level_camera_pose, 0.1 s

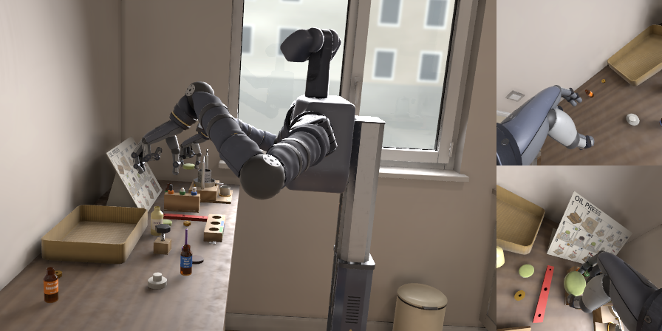R -213 455 1967, 0 100 -1, -92 0 38, 30, tips 15 16 124, 15 77 126, 6 43 67, -10 41 60, -21 40 54. L -217 307 1260, 0 100 0, 100 0 -4, 73, tips 15 -3 125, 24 -91 126, 7 -91 125, -10 -40 66, -22 -39 60. Base. Camera 682, 1 22 98, 100 -6 0
R447614742500600499408500538030t500500500i500500500m500500500r500500500l500500500 L446577565500600500600500496073t500500500i500500500m500500500r500500500l500500500 B500500500

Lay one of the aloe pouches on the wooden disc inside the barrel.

R448611755500600500412500547015t499505499i500495500m500501499l500500499 Lt500501500
